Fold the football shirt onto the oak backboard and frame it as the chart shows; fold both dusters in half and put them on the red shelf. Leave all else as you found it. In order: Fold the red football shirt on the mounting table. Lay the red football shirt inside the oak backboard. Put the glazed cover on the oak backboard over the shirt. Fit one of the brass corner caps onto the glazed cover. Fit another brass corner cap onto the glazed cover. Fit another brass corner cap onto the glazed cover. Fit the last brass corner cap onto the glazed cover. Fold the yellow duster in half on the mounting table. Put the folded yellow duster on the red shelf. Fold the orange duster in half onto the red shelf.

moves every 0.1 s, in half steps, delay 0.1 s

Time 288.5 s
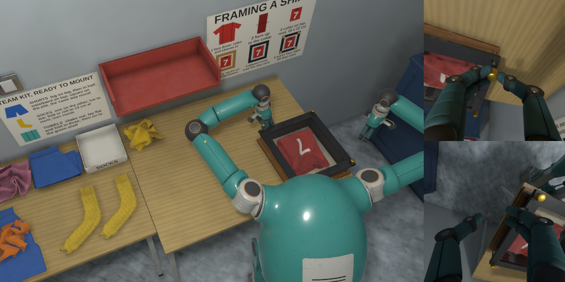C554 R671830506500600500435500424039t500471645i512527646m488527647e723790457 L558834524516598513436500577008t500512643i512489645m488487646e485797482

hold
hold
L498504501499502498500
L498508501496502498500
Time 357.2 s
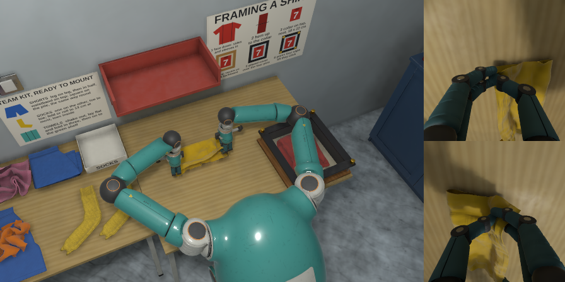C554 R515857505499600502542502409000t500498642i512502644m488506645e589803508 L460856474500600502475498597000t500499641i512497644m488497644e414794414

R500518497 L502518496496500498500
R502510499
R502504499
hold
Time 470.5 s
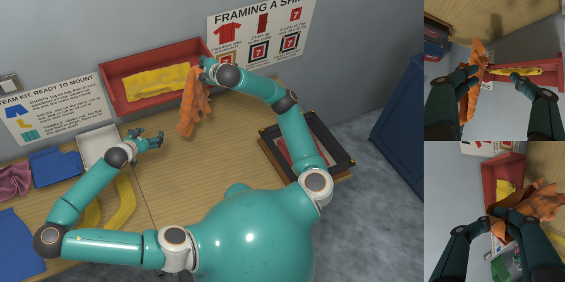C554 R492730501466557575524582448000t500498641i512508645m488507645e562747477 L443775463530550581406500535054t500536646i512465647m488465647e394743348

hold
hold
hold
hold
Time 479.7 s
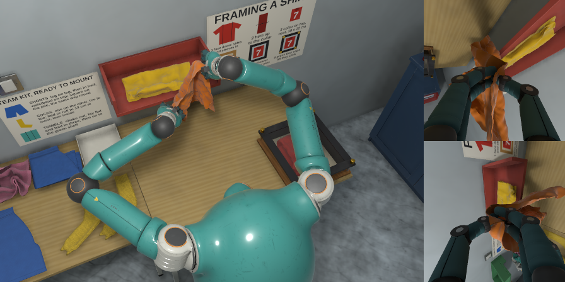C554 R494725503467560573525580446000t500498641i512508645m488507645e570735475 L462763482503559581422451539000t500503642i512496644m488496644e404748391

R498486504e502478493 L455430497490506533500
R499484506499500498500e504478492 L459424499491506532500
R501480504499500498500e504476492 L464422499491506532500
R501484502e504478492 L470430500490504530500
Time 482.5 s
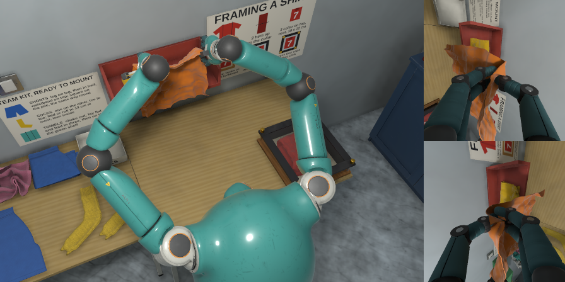C554 R494713505469564570527577442000t500498641i512508645m488506645e570721470 L442713482468564570473423558000t500503642i512496644m488496644e420716394

hold
hold
hold
hold
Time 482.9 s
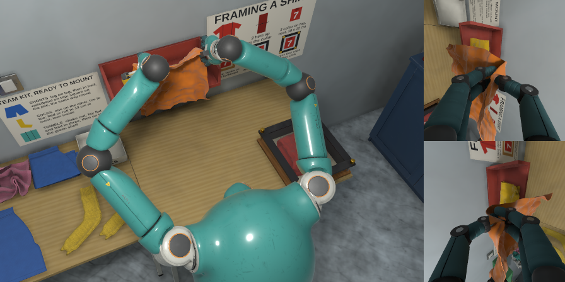C554 R494713505469564570527577442000t500498641i512508645m488506645e570721470 L442713482468564570473423558000t500503642i512496644m488496644e420716394

hold
hold
hold
hold
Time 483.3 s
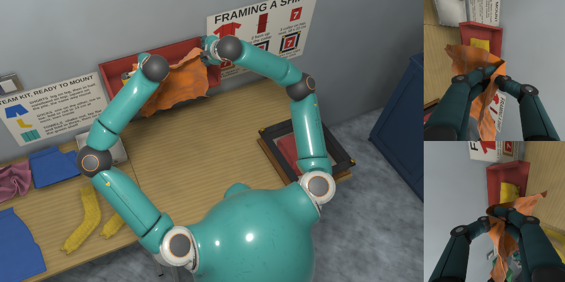C554 R494713505469564570527577442000t500498641i512508645m488506645e570721470 L442713482468564570473423558000t500503642i512496644m488496644e420716394

hold
hold
hold
hold
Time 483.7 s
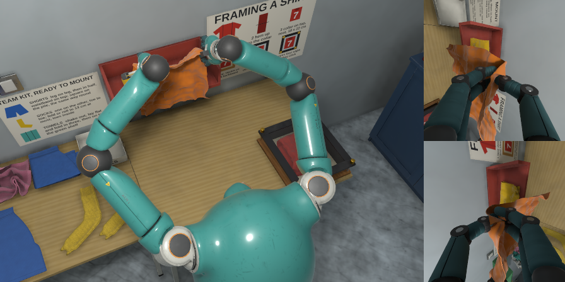C554 R494713505469564570527577442000t500498641i512508645m488506645e570721470 L442713482468564570473423558000t500503642i512496644m488496644e420716394

hold
hold
hold
hold
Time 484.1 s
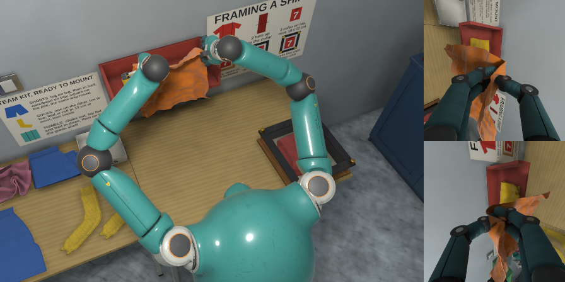C554 R494713505469564570527577442000t500498641i512508645m488506645e570721470 L442713482468564570473423558000t500503642i512496644m488496644e420716394

hold
hold
hold
hold
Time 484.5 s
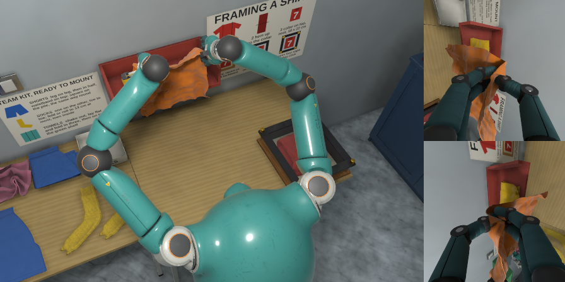C554 R494713505469564570527577442000t500498641i512508645m488506645e570721470 L442713482468564570473423558000t500503642i512496644m488496644e420716394

hold
hold
hold
hold
hold
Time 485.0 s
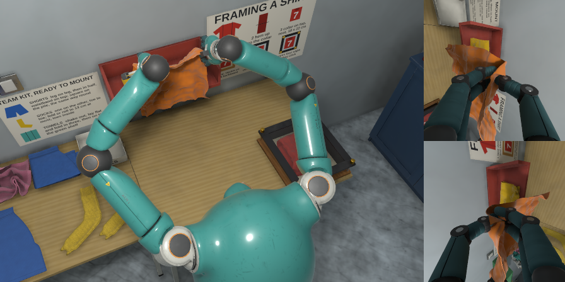C554 R494713505469564570527577442000t500498641i512508645m488506645e570721470 L442713482468564570473423558000t500503642i512496644m488496644e420716394

hold
R496502508 L496500505
R492504516501500502500 L492500513501500502500
R490506523 L487500520
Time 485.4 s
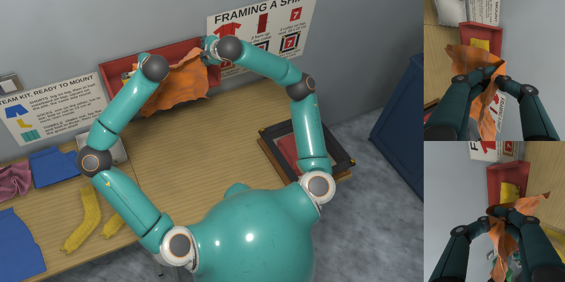C554 R494713505469564570527577442000t500498641i512508645m488507645e570721470 L442713482468564570473423558000t500503642i512496644m488496644e420716394

R488506527502498503500 L485498524503500500500
R486506531 L483498528504500502500
R484508535504500502500 L481498532504500502500
R483510538505500504500 L478498534504500502500
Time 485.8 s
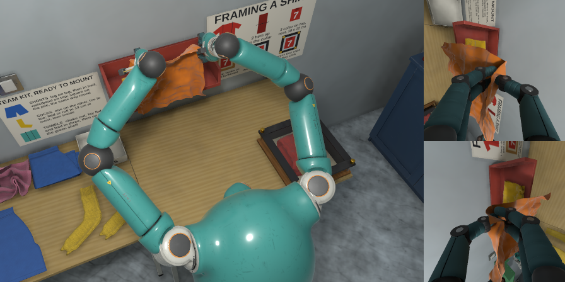C554 R491715511468563571526578443000t500498641i512508645m488506645e569722470 L439712487468563571474422557000t500503642i512496644m488496644e421717396

R483510540505500504500 L478498534504500502500
R483510540504500502500 L478498534504500502500
R482508536504500502500 L478498531506500501500
R484506532504500502500 L480498527506500501500
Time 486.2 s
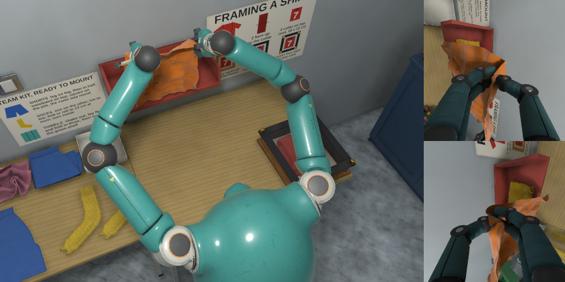C554 R488717519467560573525580445000t500498641i512508645m488506645e567725471 L435712494467561572475420555000t500503642i512496644m488496644e423718398

R486506528 L485498524504500502500
R490506523501500502500 L490498520
R493504518502500503500 L489500516501500502500
R497502510 L494500509
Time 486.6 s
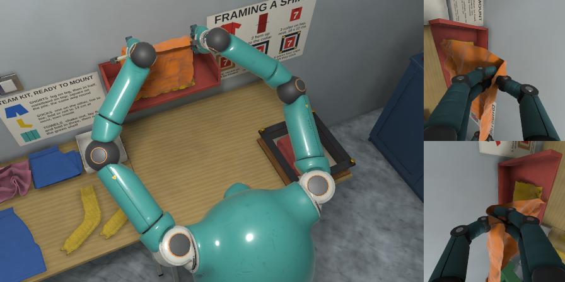C554 R484718526466558574524581447000t500498641i512508645m488506645e564726471 L431711500466558574476419553000t500503642i512496644m488496644e424719401

hold
hold
R500500500
hold
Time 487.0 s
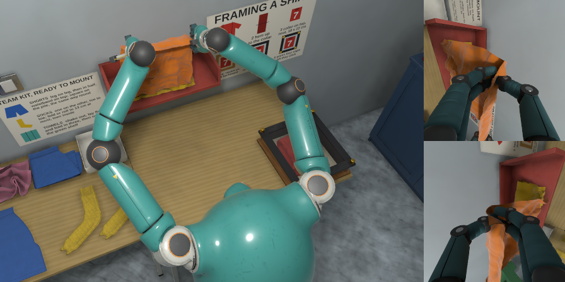C554 R484719528466557574523582448000t500498641i512508645m488506645e564727471 L430711502466558574476418552000t500503642i512496644m488496644e425719401

hold
hold
hold
hold
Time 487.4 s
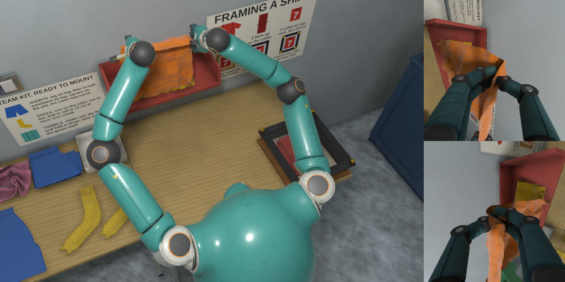C554 R484719528466557574523582448000t500498641i512508645m488506645e564727471 L430711502466558574476418552000t500503642i512496644m488496644e425719401

hold
hold
hold
hold
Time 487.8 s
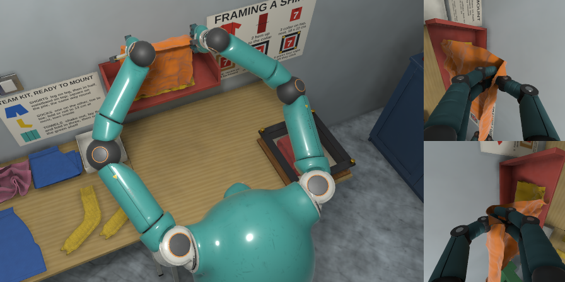C554 R484719528466557574523582448000t500498641i512508645m488506645e564727471 L430711502466558574476418552000t500503642i512496644m488496644e425719401

hold
hold
hold
hold
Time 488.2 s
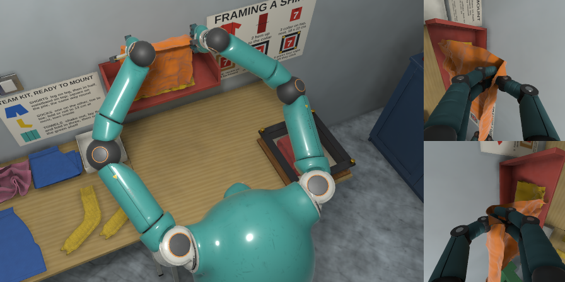C554 R484719528466557574523582448000t500498641i512508645m488506645e564727471 L430711502466558574476418552000t500503642i512496644m488496644e425719401

hold
hold
hold
hold
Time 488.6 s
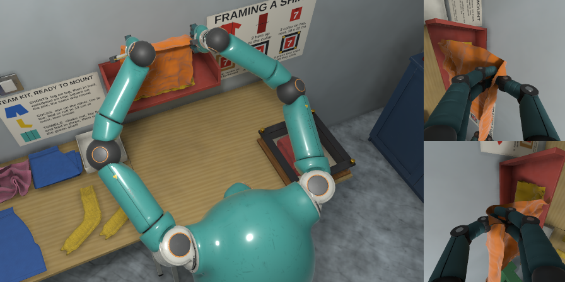C554 R484719528466557574523582448000t500498641i512508645m488506645e564727471 L430711502466558574476418552000t500503642i512496644m488496644e425719401

hold
hold
hold
hold
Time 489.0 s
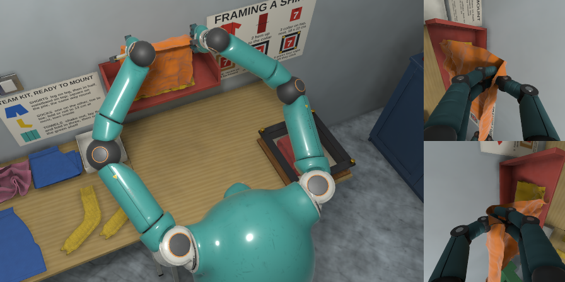C554 R484719528466557574523582448000t500498641i512508645m488506645e564727471 L430711502466558574476418552000t500503642i512496644m488496644e425719401

hold
hold
hold
hold
R500508507 L500506507503500500500
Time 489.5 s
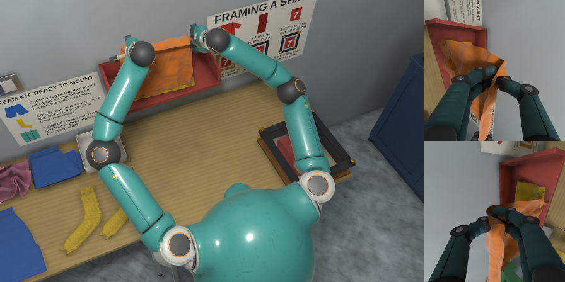C554 R484719528466557574523582448000t500498641i512508645m488506645e564727471 L430711502466558574476418552000t500503642i512496644m488496644e425719401

R500516517503500500500 L500514517504500502500
R501522524 L501522524504500502500
R501522524504500502500 L502524526504500502500
R498524527506500501500 L499526526504500502500
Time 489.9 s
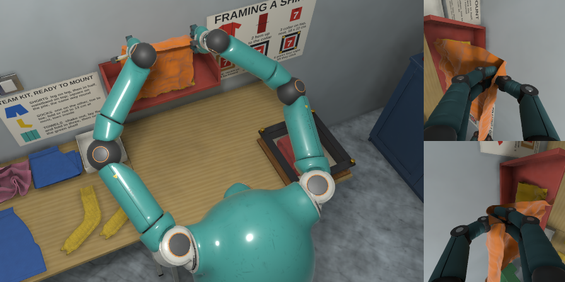C554 R484722531466556575523583449000t500498641i512508645m488506645e565729472 L430714505466556576477417551000t500503642i512496644m488496644e425720402

R496528528506500501500 L496528528504500502500
R490532530504500502500 L491532532507500502500
R485536534505500504500 L486536535
R482540539505500504500 L483540540504500502500
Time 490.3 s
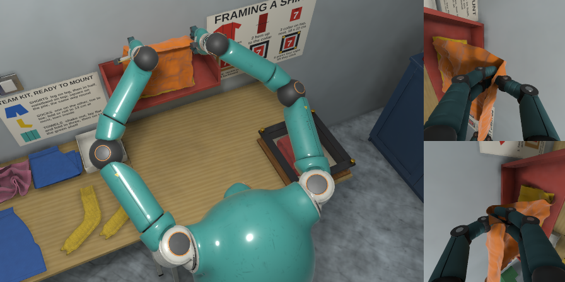C554 R483727537465553577522585452000t500498641i512508645m488506645e565733474 L429720511465552578478415547000t500503642i512496644m488496644e424724405

R483542540505500504500 L481542542507500502500
R480542540507500502500 L480546543507502502500
R479542541507500502500 L480544543505500504500
R479542541505500504500 L479542541505500504500
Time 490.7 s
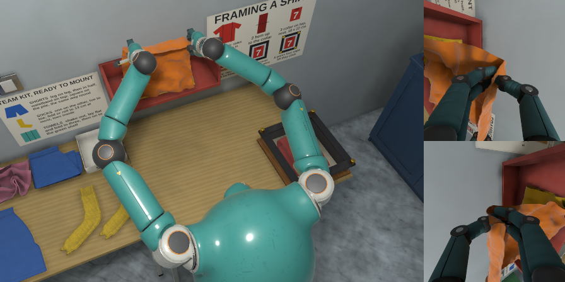C554 R479736546464549579521587456000t500498641i512508645m488506645e563739475 L425729520464549580480413544000t500503642i512496644m488496644e425730409

R479540541505500504500 L480544543507500502500
R482538539 L480540540506500501500
R482536536504500502500 L485538536504500502500
R484532532505500504500 L487532532504500502500
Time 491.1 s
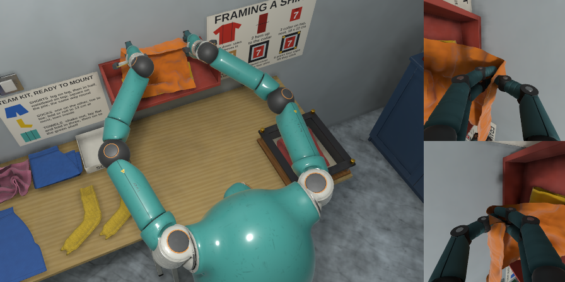C554 R475745555463546581519589458000t500498641i512508645m488506645e558744475 L421739530463545581481411541000t500503642i512496644m488496644e427737413

R486530528504500502500 L487532530504500502500
R488526524504500502500 L488526527504500502500
R491522522 L490522523504500502500
R492518519503500500500 L492520519
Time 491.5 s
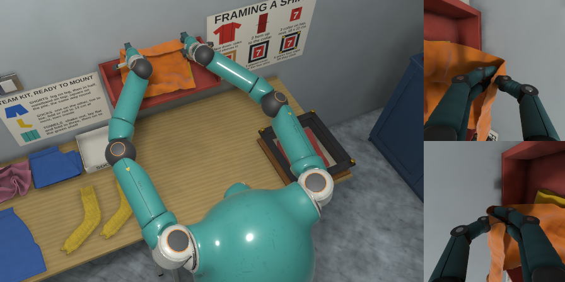C554 R472752561462543582518591461000t500498641i512508645m488506645e554748475 L418745536463542583482409538000t500503642i512496644m488496644e431741417

R492516516503500500500 L492518516503500500500
R494508509 L496512511
hold
hold
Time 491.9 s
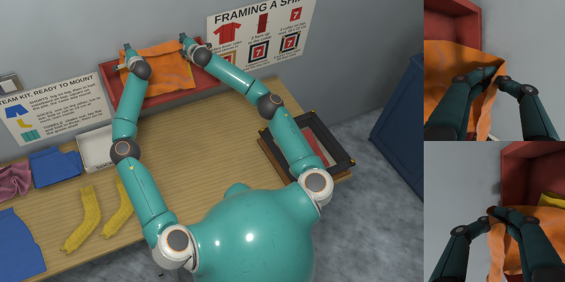C554 R471755565462541583518591463000t500498641i512508645m488506645e550750474 L416749540462541583483409537000t500503642i512496644m488496644e433743419

hold
hold
R501502502
hold
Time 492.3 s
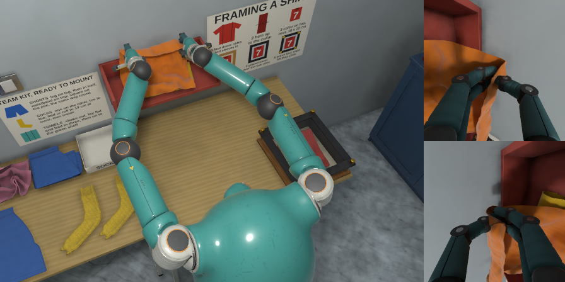C554 R470755565462541583518591463000t500498641i512508645m488506645e550749473 L416749540462540583483409537000t500503642i512496644m488496644e433743419

hold
hold
hold
R504500489496500498500 L503500490496500498500
R508500477492500496500 L506500478490500497500
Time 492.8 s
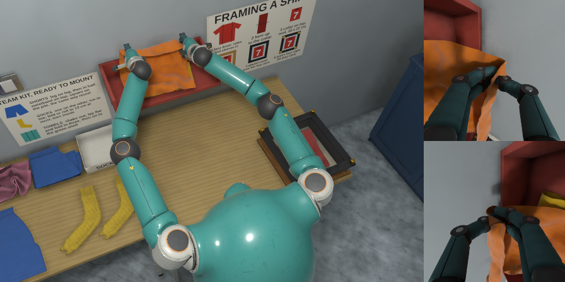C554 R471755565462542583518591462000t500498641i512508645m488506645e550750474 L416749540462541583483409537000t500503642i512496644m488496644e433743419

R510500470489500496500 L508500471488500497500
R509502466486500495500 L510506467485500494500
R511504462482500493500 L509512463481500492500
R512506456480500490500 L509514458478500491500
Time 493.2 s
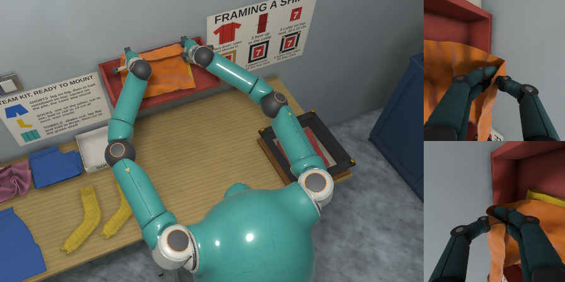C554 R473756558464550579520587454000t500498641i512508645m488506645e554749475 L418750533464550579479414546000t500503642i512496644m488496644e430741416

R512514453476500488500 L508520454477500490500
R511522452472500486500 L508530454473500488500
R508528454472500486500 L507538457470500487500
R508532461472500486500 L508542461470500487500
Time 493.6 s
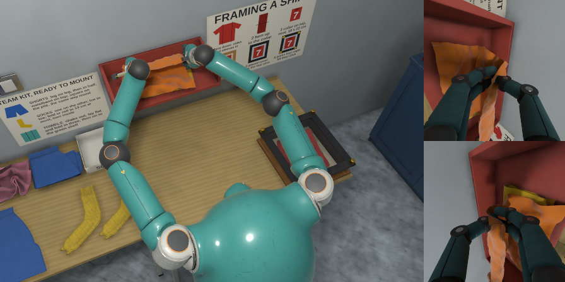C554 R475760547469567568527575439000t500498641i512508645m488506645e555746475 L420756523469567568472425561000t500503642i512496644m488496644e426740413

R509534468472500486500 L507544470472500486500
R507532472475500486500 L508540477473500488500
R506530481477500490500 L507536482477500490500
R505528486481500492500 L505532486481500492500
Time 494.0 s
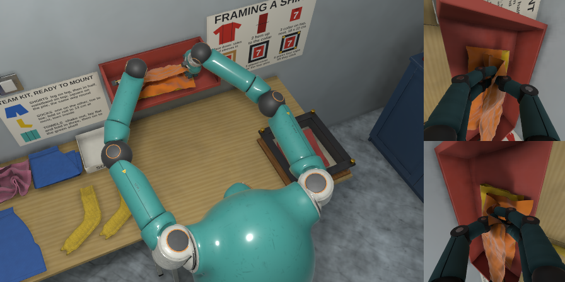C554 R477767540476581553533558426000t500498641i512508645m488506645e551745473 L422765516476582553466442574000t500503642i512496644m488496644e428741415

R504526489484500492500 L503530490482500493500
R504520492487500492500 L502524493486500495500
R502510496492500496500 L502514496492500496500
hold
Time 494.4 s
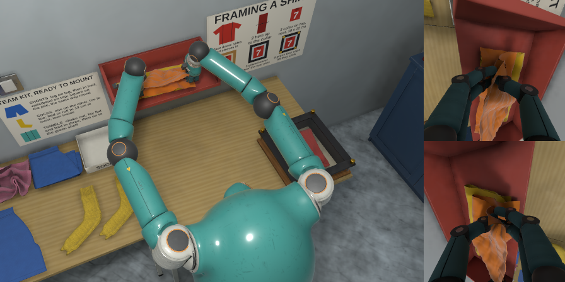C554 R478772538480588544536548420000t500498641i512508645m488506645e546745471 L422771514480588544464452580000t500503642i512496644m488496644e431742417

R500500500 L500500500
hold
hold
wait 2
R498492504504500502500 L498490504504500502500
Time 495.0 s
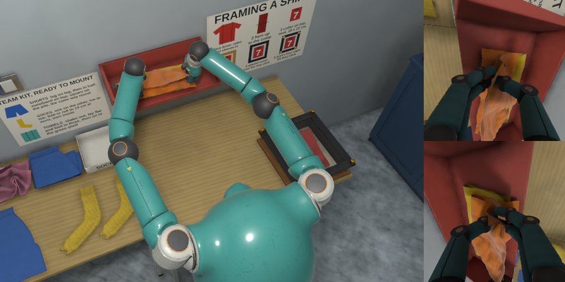C554 R478773538481588543536547419000t500498641i512508645m488506645e546745471 L422772514480588543463453580000t500503642i512496644m488496644e432742418

R496484508508500504500 L497480510509500506500
R494478512512500506500 L497472512512500506500
R494476515514500505500 L494472515514500505500
R493474518515500506500 L492468519515500506500
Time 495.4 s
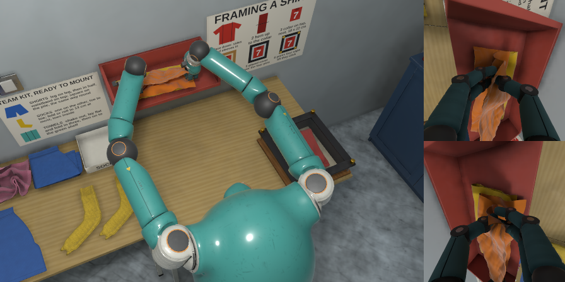C554 R477769540478584549534554423000t500498641i512508645m488506645e547745471 L422767516478585549465447577000t500503642i512496644m488496644e431741417

R491472522517498510500 L491466524519500508500
R489474528520498510500 L490464530522500509500
R487476532523500510500 L488466534523500510500
R483476538527500512500 L486468541527500512500
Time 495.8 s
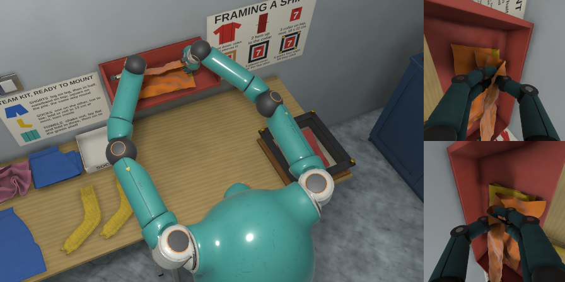C554 R475763546473575560531566432000t500498641i512508645m488506645e549744472 L419759522473575560469434568000t500503642i512496644m488496644e431739416

R484480542528500514500 L483470548528500514500
R484484545529502516500e509508506 L481474552528500514500
R484488545528502514500 L483478550530500513500
R486492538524500512500 L484488542526500511500
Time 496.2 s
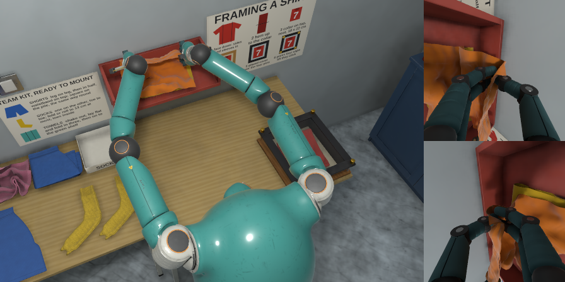C554 R471758555467558574524582447000t500498641i512508645m488506645e550746473 L416752533466558574476419553000t500503642i512496644m488496644e433740418

R486502531523498510500 L484498535523500510500
R489508526519500508500 L488508527519500508500m500514493
R492518519512500506500 L491520522514500505500
R494524512509500506500 L492526516511500504500
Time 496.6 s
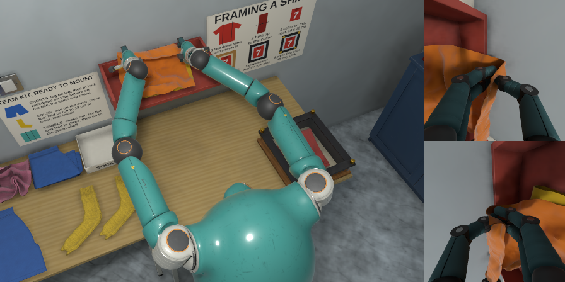C554 R469758561463545581519589459000t500498641i512508645m488506645e550749473 L413752540463545581482411541000t500502642i512496644m488496644e434743419

R496524511508500504500 L494526512508500504500
R498516507505500504500 L496518505
hold
hold
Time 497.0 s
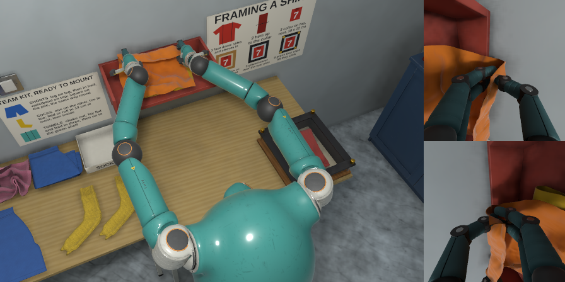C554 R468763564461539584516592465000t500498641i512508645m488506645e551753474 L412757542462539584484408536000t500502642i512496645m488496644e433747420

L500500500
hold
hold
hold
